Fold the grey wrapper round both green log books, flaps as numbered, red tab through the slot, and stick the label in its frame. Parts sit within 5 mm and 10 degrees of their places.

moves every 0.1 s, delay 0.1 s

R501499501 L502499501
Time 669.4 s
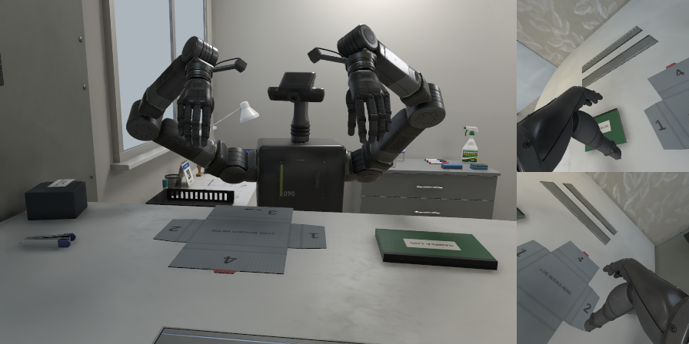C513 R468533486500600500504500400096t515488623i521606624m504606625r487607622l472604602e416528551 L554528468500600500496500600096t515512623i521394624m504394625r487393622l472396602e613516530

R502496502e500501496 L501496502e499502496
R502489502e500501490 L501489503e498503491
R502481502e501496487 L501481503e496500488
R501474502e503490486 L502474502499500500500e493495488
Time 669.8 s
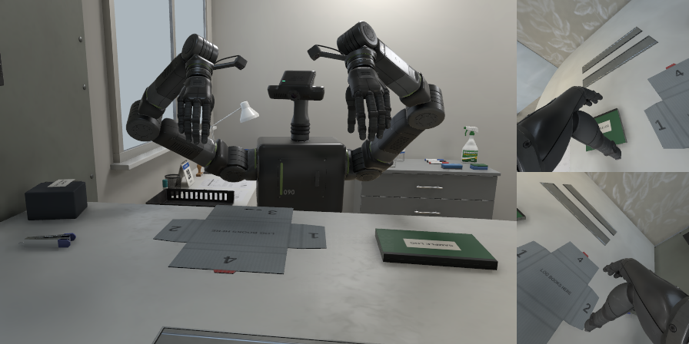C513 R468530486500600500504500400096t515488623i521606624m504606625r487607622l472604602e416528549 L554525469500600500496500600096t515512623i521394624m504394625r487393622l472396602e613516529

R501469502e505486487 L502470501e490492490
R502471502e505485489 L501472501e490490492
R502476501e503485492 L501476501e492488494
R501478501e502484494 L501478501e493487494
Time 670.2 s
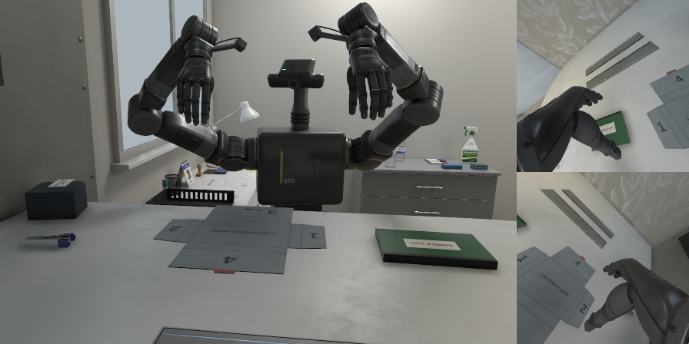C513 R468520486500600500504500400096t515488623i521606624m504606625r487607622l472604602e418523544 L554515469500600499496501600096t515512623i521394624m504394625r487393622l472396602e609514525

R501477500e502484494 L501478501e494487494
R502477500e503483493 L502478500e493488494
R502478500e503485493 L502478500501500500500e492489493
R502481501e501487493 L502481500e493492492
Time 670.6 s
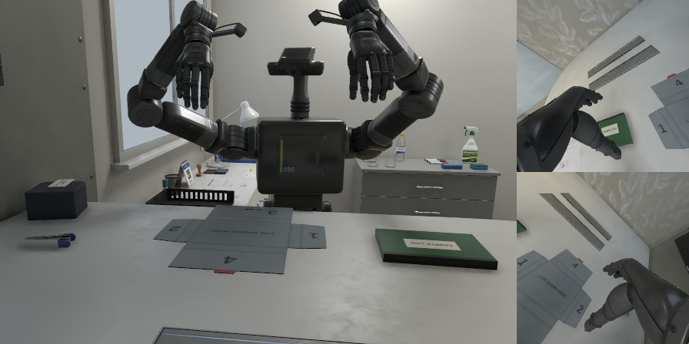C513 R468511486500600500504500400096t515488623i521606624m504606625r487607622l472604602e419517542 L554506468500600500496500600096t515512623i521394624m504394625r487393622l472396602e607509523

R501487501e500492494 L501488501e494497491
Re500498495 Le495503493
hold
hold
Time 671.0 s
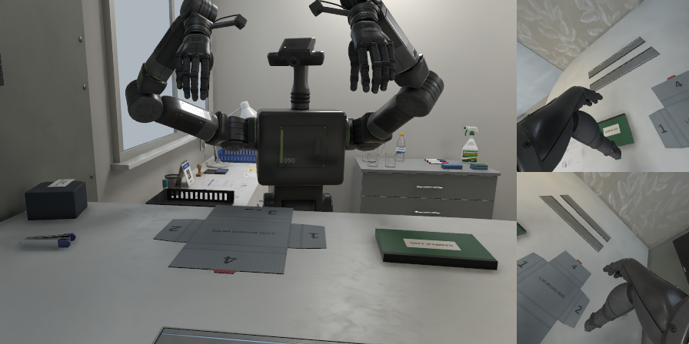C513 R468508485500600500504500400096t515488623i521606624m504606625r487607622l472604602e420514539 L554503468500600500496500600096t515512623i521394624m504394625r487393622l472396602e605507520

hold
hold
Lm500505500r500505500l500503502
Lm500517501r500513502l500514506
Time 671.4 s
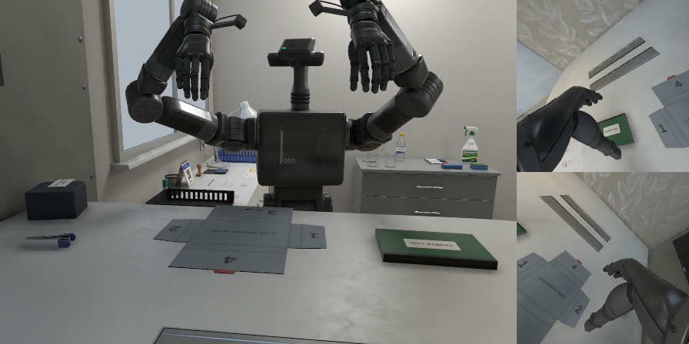C513 R468507486500600500504500400096t515488623i521606624m504606625r487607622l472604602e420514539 L554503468500600500496500600096t515512623i521394624m504394625r487393622l472396602e604508520

Lm499517501r499517503l496515507
Lm498510503r496517502l496515506
Lm500517498r497517500l498516504
Lm501517498r499517499l499516503
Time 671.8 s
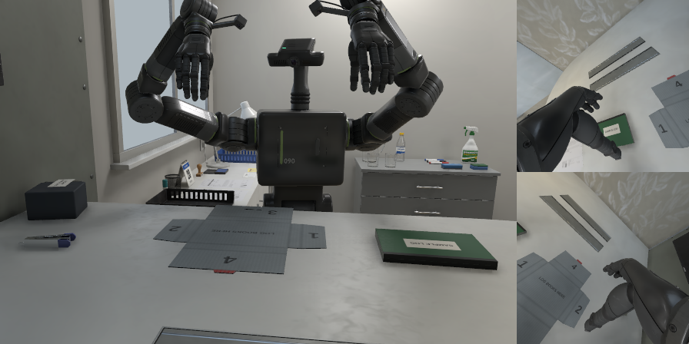C513 R468508486500600500504500400096t515488623i521606624m504606625r487607622l472604602e420514539 L554503468500600500496500600094t515512623i521394624m503411628r485414624l468413610e604508520

Lm501517497r502517498l500516502
Lm501516495r502516497l503515500
Lm501515494r502516495l505514499
Lm501515493r502515494l506514498
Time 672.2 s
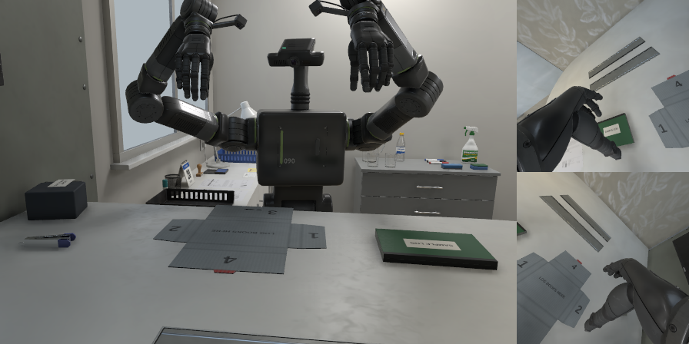C513 R468507486500600500504500400096t515488623i521606624m504606625r487607622l472604602e420514539 L554503468500600500496500600082t515512623i521394624m504435622r486436621l470435613e604508520

Lm500514492r502514493l506513497
Lm500513491r502514492l505511497
Lm500512490r502513491l503507497
Lm501511490r502512491l501504498
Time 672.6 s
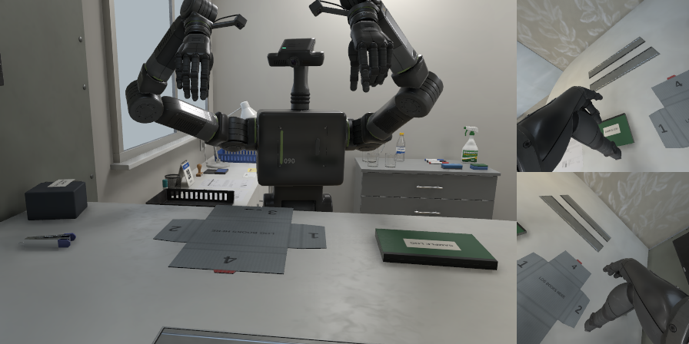C513 R468507486500600500504500400096t515488623i521606624m504606625r487607622l472604602e420514539 L554503468500600500496500600073t515512623i521394624m505454611r489455612l477451609e604508520

Lm501510489r502511490l501503498
L502498502m501509489r501509490l502503498
L503497503m500505491r501506492l502502498
Lm500502493r500503493l502502498
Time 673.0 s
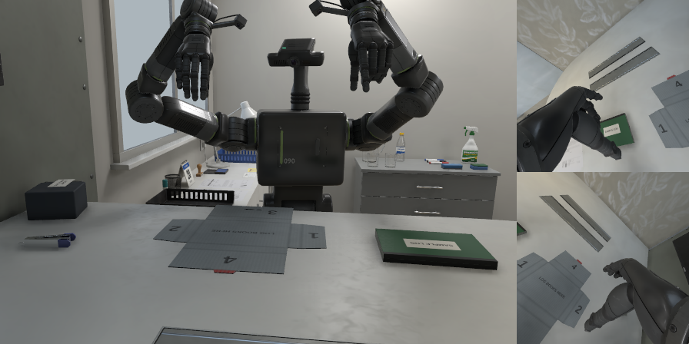C513 R468507486500600500504500400096t515488623i521606624m504606625r487607622l472604602e420514539 L554503468500600500496500600067t515512623i521394624m506466597r491468599l478456606e604508520

Lm500500494r500502494l501502498
Lm500500495r500501495l501502497
Lm500500495r500500495l502502497
Rm500489500r500493501l500492504 Lr500500495l502502497
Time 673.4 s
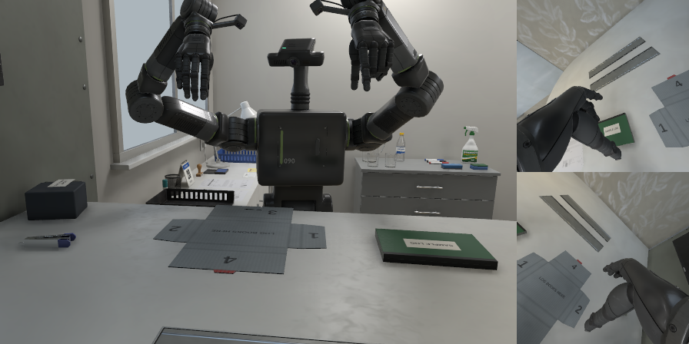C513 R468507486500600500504500400096t515488623i521606624m504606625r487607622l472604602e420514539 L554502469500600500496500600067t515512623i521394624m506467589r491471592l479459603e605507520

Rm500483501r500483503l498488506 Lr500500495l502503496
Rm499484501r498483503l496485506 Lr500499495
Rm499483499r496482501l497484505 Lr500499495l502503496
Rm500483498r498483500l498484504 Ll502503496
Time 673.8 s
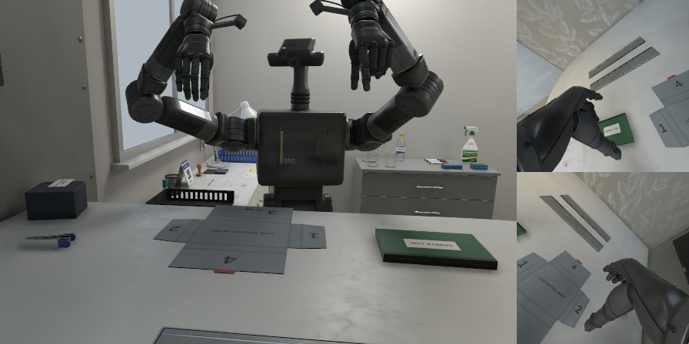C513 R468507486500600500504500400095t515488623i521606624m503589626r486590625l469590609e420514539 L554502469500600500496500600067t515512623i521394624m506467587r491470584l479462599e604507520

Rm501484497r500483499l499484502 Ll502502496
Rm501484495r502484497l501485501 Ll502502496
Rm501485494r502484496l504486500 Ll503501496
Rm501486493r502484495l505486498 Ll503501496
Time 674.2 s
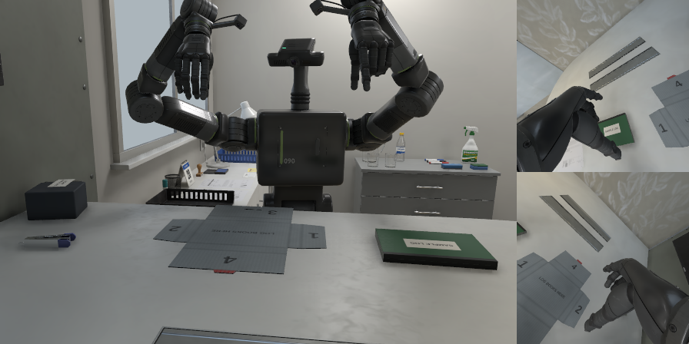C513 R468507486500600500504500400084t515488623i521606624m504567621r486567622l468569612e420514539 L554502469500600500496500600067t515512623i521394624m506467587r491470582l480465594e604507520

Rm500486492r502485494l506487497 Ll502501496
Rm500487492r502486493l505487496 Ll502501496
Rm500488491r502486492l505488495 Lr500500501l502501495
Rm501489490r502487491l505488494 Ll502501495
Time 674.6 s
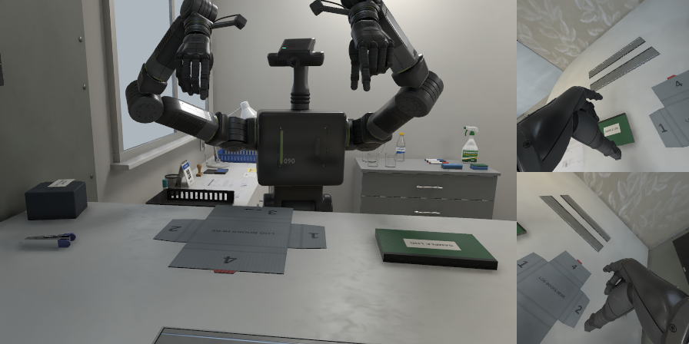C513 R468507486500600500504500400075t515488623i521606624m505549611r488548614l475551608e420514539 L554502469500600500496500600067t515512623i521394624m506467587r491470581l481466590e604507520

Rm500490490r502488490l504491495 Ll502501495
Rm501491489r502490490l503494495 Ll502501495
R502498502m501492489r501493491l502497496 Ll502501495
R503497503m500495491r500496493l502498497 Ll502500495
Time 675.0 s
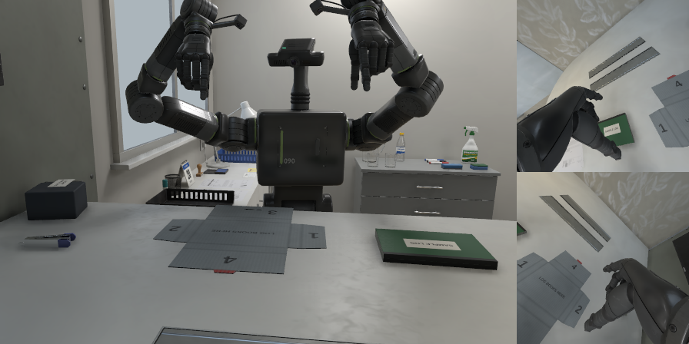C513 R468507486500600500504500400068t515488623i521606624m505536597r491533602l479539601e420514539 L554502469500600500496500600067t515512623i521394624m506467587r491470582l481467584e604507520

Rm500498493r500498494l502498496 Ll502500495
Rm500500495r500498494l502498496 Ll502500495
Rm500501496r500499494l502498496 Ll502500495
Rr500499495l502498496 Ll502500497
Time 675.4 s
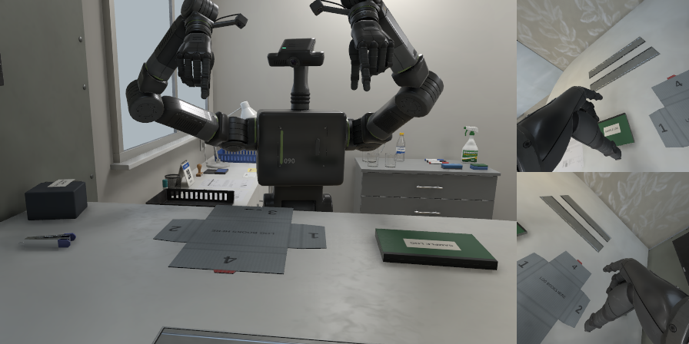C513 R468507486500600500504500400067t515488623i521606624m506533588r491530594l480536596e420513539 L554502469500600500496500600067t515512623i521394624m506467587r491470582l480468578e604507520

Rr500500495l503499496
Rr500500495l503499496 L504502500500500501500
Rr500501495l502499496 L509505499e513503502
Rr500501495l502499496 L521513495500501503500e529505505
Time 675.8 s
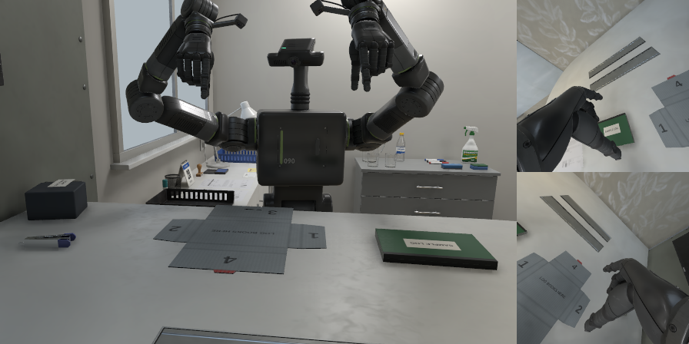C513 R468507486500600500504500400067t515488623i521606624m505533586r491530587l481534591e420513539 L555503468500600500496500600067t515512623i521394624m506467587r491470582l481468577e605508520

Rr500501496l502499496 L534522490500501504500e545507510
Rl502499496 L545530486500502506500e552517510
Rl502499496 L548533486500502506500e549527509
Rl502500496 L548534486500502506500e543532508
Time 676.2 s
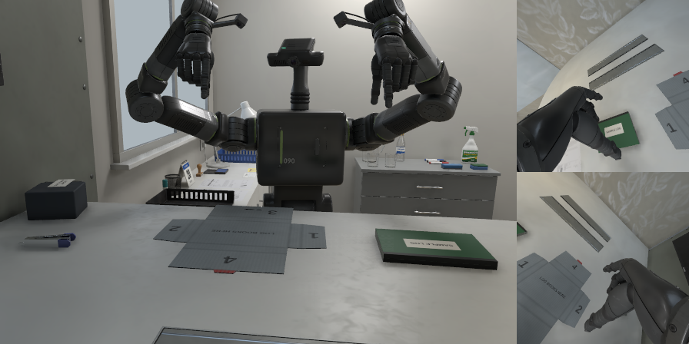C513 R469507486500600500504500400067t515488623i521606624m505533586r491530582l481533586e420513539 L567512464494600500498500600067t515512623i521394624m506467587r491470582l481468577e619511523

Rl502500496 L547534485500502506500
Rl502500496 L547533485500502506500
Rl502500495 L547533485501502506500
L547533485501502506500
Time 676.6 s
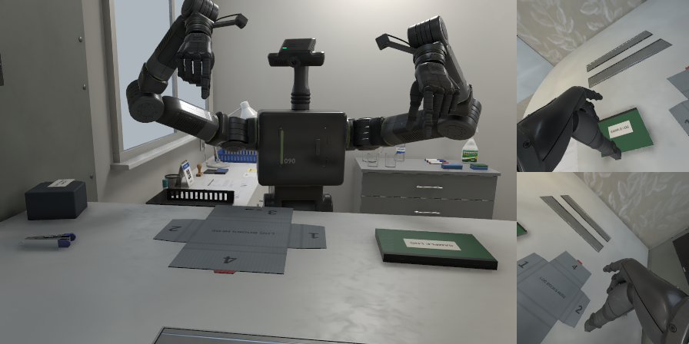C513 R469507486500600500504500400067t515488623i521606624m505533586r491530581l481532582e420514539 L585525458486599501501499600067t515512623i521394624m506467587r491470582l481468577e635523526

Rl502500495 L548534485500502506500
L547533485500502506500
L547534485500502506500
L544534486500502506500
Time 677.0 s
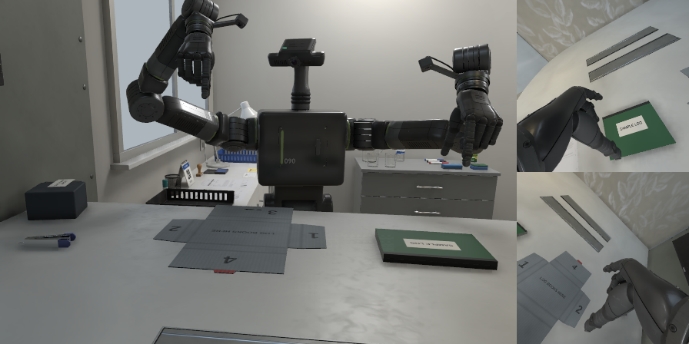C513 R469507486500600500504500400067t515488623i521606624m505533586r491530582l481532577e420514539 L603539452478598502504498600067t515512623i521394624m506467587r491470582l481468577e645534532

L541534487500502505500
L535536489500502504500
L530542491500501503500
L520549494500501502500
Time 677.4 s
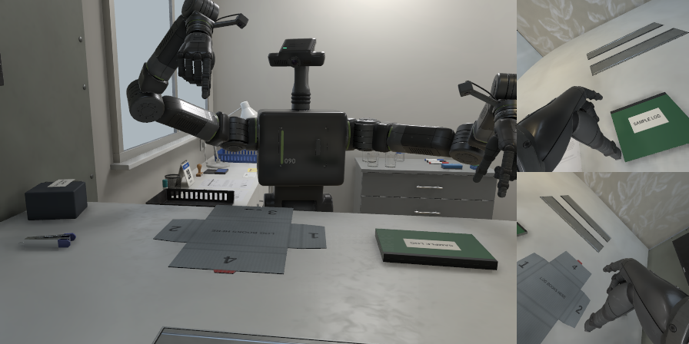C513 R469507486500600500504500400067t515488623i521606624m505533586r491531582l481532577e420514539 L618553447472596503507498600067t515512623i521394624m506467587r491470582l481468577e650543536

L510552497
L503545500500500501500
L500531501
L500515502
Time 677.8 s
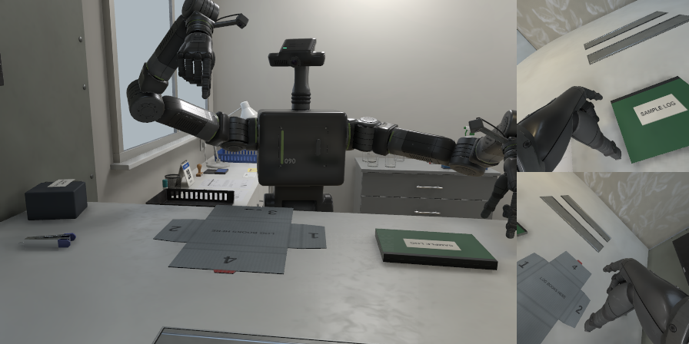C513 R469507486500600500504500400067t515488623i521606624m505533586r491531582l481532577e420514539 L622572445470595504507498600067t515512623i521394624m506467587r491470582l481468577e652552539

hold
hold
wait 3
L498499500
hold
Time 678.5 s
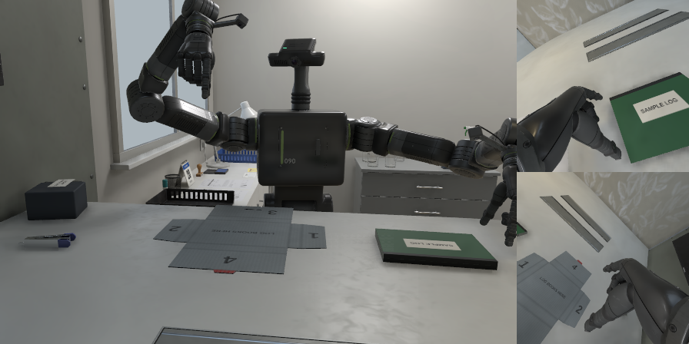C513 R469507486500600500504500400067t515488623i521606624m505533586r491531582l481532577e420514539 L622574446470595504507498600067t515512623i521394624m506467587r491470582l481468577e653554540

hold
L499498501
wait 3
R501500501500500499500
R505501500500500498500
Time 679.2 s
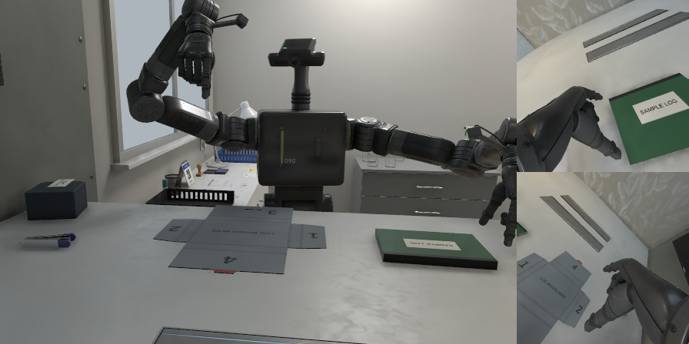C513 R469507486500600500504500400067t515488623i521606624m505533586r491531582l481532577e420514539 L622574445470595504507498600067t515512623i521394624m506467587r491470582l481468577e653554540

R511502499501499495500
R518504498502499492500
R524506497504499488500e503502495
R530508497505500486500e504502494
